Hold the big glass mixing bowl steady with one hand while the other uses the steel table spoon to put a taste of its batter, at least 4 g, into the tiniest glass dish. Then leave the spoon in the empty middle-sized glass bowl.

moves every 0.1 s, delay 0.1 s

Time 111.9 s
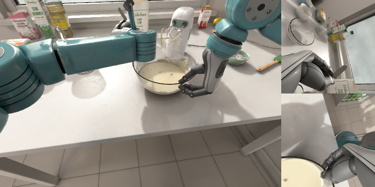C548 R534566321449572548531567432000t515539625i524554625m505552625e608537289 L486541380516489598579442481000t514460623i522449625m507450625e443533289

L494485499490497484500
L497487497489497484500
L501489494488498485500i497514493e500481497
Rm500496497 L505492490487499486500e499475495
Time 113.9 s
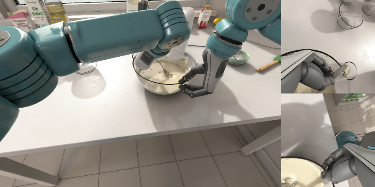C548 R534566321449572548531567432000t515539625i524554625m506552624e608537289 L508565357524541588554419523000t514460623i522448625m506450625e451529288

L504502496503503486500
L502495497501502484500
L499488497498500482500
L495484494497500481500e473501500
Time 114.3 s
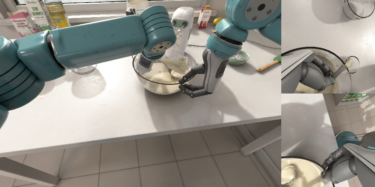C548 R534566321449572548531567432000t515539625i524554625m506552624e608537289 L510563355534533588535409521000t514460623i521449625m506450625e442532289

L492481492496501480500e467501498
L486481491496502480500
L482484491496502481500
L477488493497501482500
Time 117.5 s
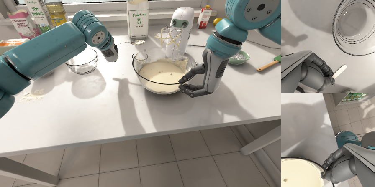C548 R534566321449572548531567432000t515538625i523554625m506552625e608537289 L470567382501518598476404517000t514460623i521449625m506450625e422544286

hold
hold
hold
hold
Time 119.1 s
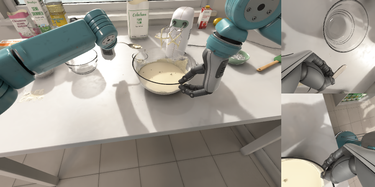C548 R534566321449572548531567432000t515538625i523554625m506552625e608537290 L467562382495511599512401511000t514460623i521449625m506450625e427539288

L502487499504500518500
L504487499504500517500
L507487499504500517500
L509488498504500517500
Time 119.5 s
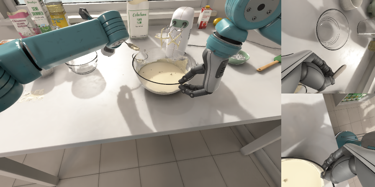C548 R534566321449572548531567432000t515538625i523554625m506552625e608537290 L468557382493503600537407506000t514460623i521449625m506450625e433535289

L510488497504501517500e515490501
L512489497505501517500t501466481m498523483e517490501
L514489497505501517500e519494501
L515490497504501518500e519501501
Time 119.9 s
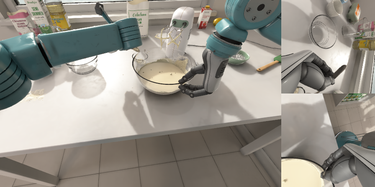C548 R534566321449572548531567432000t515538625i523554625m506552625e608537290 L474552381495495600560420499000t513460623i521449625m506450625e440531289

L515490497504501518500e518505500
L516491497505501517500e517508500
L517491496506502517500e516509500
L518492496505502518500e514511499
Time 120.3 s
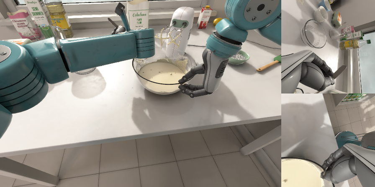C548 R534566321449572548531567432000t515538625i523554625m506552625e608537290 L480547380499487599578438493000t513460623i521449625m506450624e447534289

L518492496505502518500e514512499
L517494496505503517500e511512499
L515495496505503515500e508510499
L509497497503501509500e505506499
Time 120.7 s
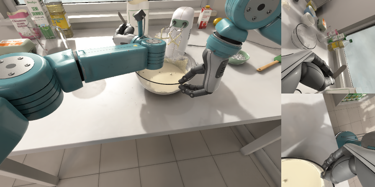C548 R534566321449572548531567432000t515538625i523554625m506552625e608537289 L488544378507481598591460486000t513460623i521449625m506450624e452539289

hold
hold
hold
hold
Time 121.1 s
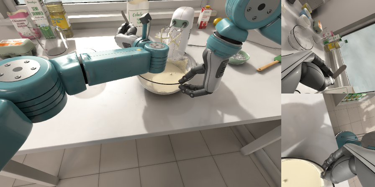C548 R534566321449572548531567432000t514538625i523554625m506552625e608537289 L489544378507481598592463486000t513460623i521449625m506450624e452539289

hold
hold
hold
hold
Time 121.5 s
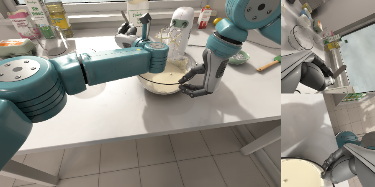C548 R534566321449572548531567432000t514538625i523554625m506552625e608537289 L489544378507481598592463486000t513460623i521449625m506450624e452539289

hold
hold
hold
hold
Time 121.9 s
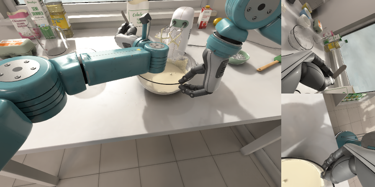C548 R534566321449572548531567432000t514538625i523554625m506552625e608537289 L489544378507481598592463486000t513460623i521449625m506450624e452539289

hold
Lm498522484
hold
hold
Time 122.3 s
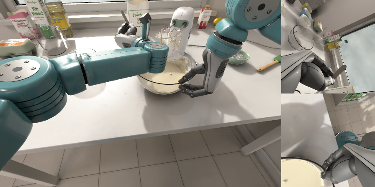C548 R534566321449572548531567432000t514538625i523554625m506552625e608537289 L489544378507481598592463486000t513460623i521449625m506450624e452539289

hold
hold
L496500500499500494500
L491500501497499487500
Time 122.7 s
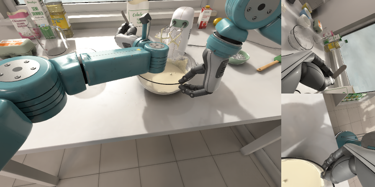C548 R534566321449572548531567432000t514538625i523554625m506552625e608537289 L488544378507481598590460486000t513460623i521449625m506450624e452539289

L486501501496498483500
L485501501496498482500
L484502501496497481500
Rt501517494i499493497 L483502501496497481500e485496501
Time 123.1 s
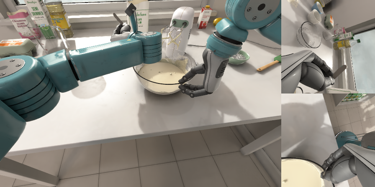C548 R534566321449572548531567432000t514538625i523554625m506552625e608537289 L482545378499486599577437492000t513460623i521449625m506450625e446539289

L481502500496498481500e481493501
L480501499496498482500e479495500
L479501498496497482500
L477503498496497481500
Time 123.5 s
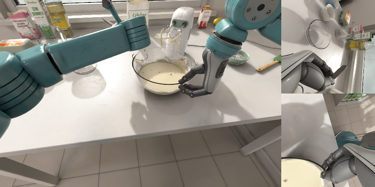C548 R534566321449572548531567432000t515538625i524553625m506552625e608537290 L473546378493493600557418499000t513460623i521449625m506450625e438538289

L474503498496497481500
L473502497496497481500
L471502495496496482500
L468503494496496483500
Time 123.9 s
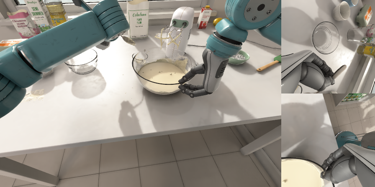C548 R534566321449572548531567432000t515538625i524553625m506552625e608537289 L461548377487502599532406506000t513460623i521449625m506450625e427540288

L466503493496496485500
L465503492496496487500
L464503491496496490500
L463503490497496493500
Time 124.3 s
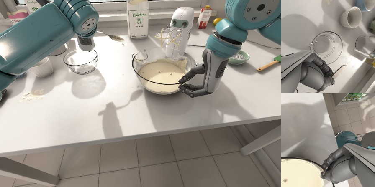C548 R534566321449572548531567432000t515538625i524553625m506552625e608537289 L446550373483511598513402513000t513460623i521449625m506450625e414543284

L463503490497496496500
L464503490497497498500
L465503489497497500500
L466503489497497502500
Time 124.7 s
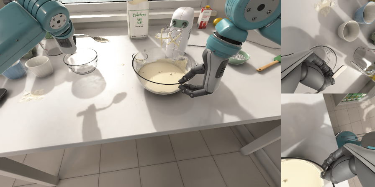C548 R534566321449572548531567432000t515538625i524553625m506552625e608537289 L430551369478516596508402518000t513460623i521449625m506450625e404544279

L469503490497497504500
L471503490498498505500
L474502491498499507500
L477502492497499508500
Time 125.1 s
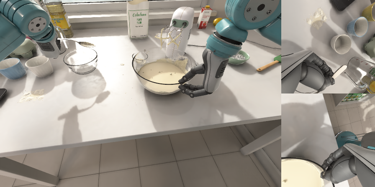C548 R534566321449572548531567432000t515538625i524554625m506552625e608537289 L418553365475517595515404522000t513460623i521449625m506450625e397545274

L482501493497499508500
L487501494498499508500
L493500497
hold
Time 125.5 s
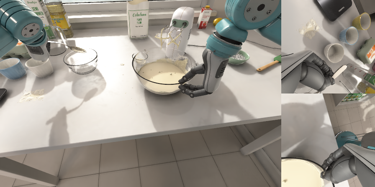C548 R534566321449572548531567432000t515538625i524553625m506552625e608537290 L412553362472517594524406525000t513460623i521449625m506450625e394544272

hold
hold
hold
hold
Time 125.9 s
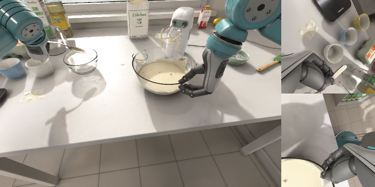C548 R534566321449572548531567432000t515538625i524553625m506552625e608537289 L412553362471517594524406525000t513460623i521449625m506450625e394544272

hold
hold
hold
hold
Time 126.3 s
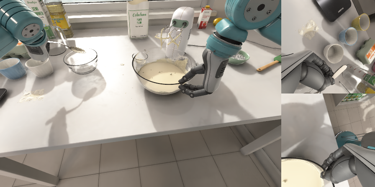C548 R534566321449572548531567432000t515538625i524553625m506552625e608537289 L412553362471517594524406525000t513460623i521449625m506450625e394544272

hold
hold
L500503500499501502500
L501508500499501504500
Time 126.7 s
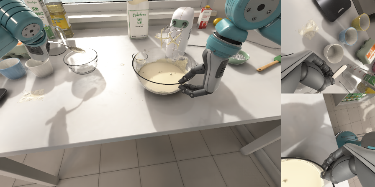C548 R534566321449572548531567432000t515538625i524553625m506552625e608537289 L412554362472518594526407525000t513460623i521449625m506450625e394544272

L502514500499500507500
L503518501498500508500
L503520501498500509500
L503520500498500508500
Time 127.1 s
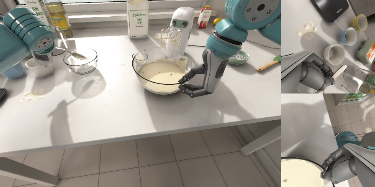C548 R534566321449572548531567432000t515538625i524553625m506552625e608537289 L412561363470517594536411527000t513460623i521449625m506450625e396547273

L503517500499500506500
L502514500
L500510500
L500506500
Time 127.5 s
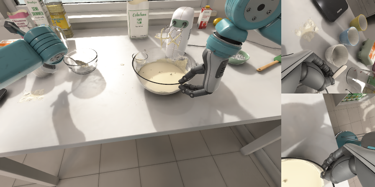C548 R534566321449572548531567432000t515538625i524553625m506552625e608537289 L413567363469516594541413528000t513460623i521449625m506450625e397549273

hold
hold
hold
hold
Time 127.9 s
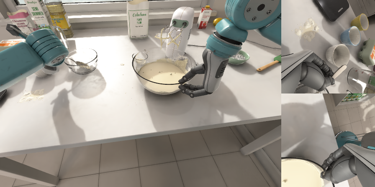C548 R534566321449572548531567432000t515538625i524553625m506552625e608537289 L413568363469516594541413528000t513460623i521449625m506450625e397550273

hold
hold
hold
Rt500510497i499496499m500498499 Lt500478490i499511495m499514491
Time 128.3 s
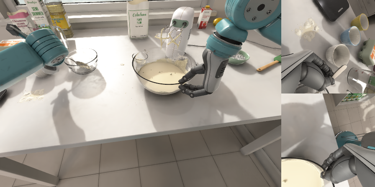C548 R534566321449572548531567432000t515538625i524553625m506552625e608537289 L413568363469516594541413528000t513460623i521449625m506450625e397550273

Rt500502500i500499500m500499500 Lt500496499i500502500m500503499
Rt500499500i500501500m500501500 Lt500501500i500499500m500499500
Rt500499500i500502500m500502500 Lt500501500i500499500m500499500
Rt500499499i500503500m500503500 Lt500501499i499498499m500498499
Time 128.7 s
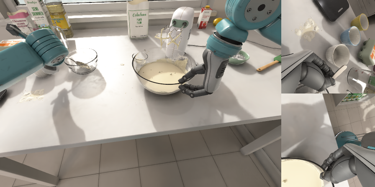C548 R534566321449572548531567432003t515535625i524555625m506553625e608537289 L413567363469516594541413528000t514463624i521447625m506448625e397550273

Rt500499499i500503500m500504500 Lt500502499i499498499m500498499
Rt500494499i500507500m500508500 Lt500507500i500491500m500490500
Rt500488499i500512500m500513501 Lt501513500i502486500m500484500
Rt500486500i500514500m500515501 Lt501515501i502483501m500482501
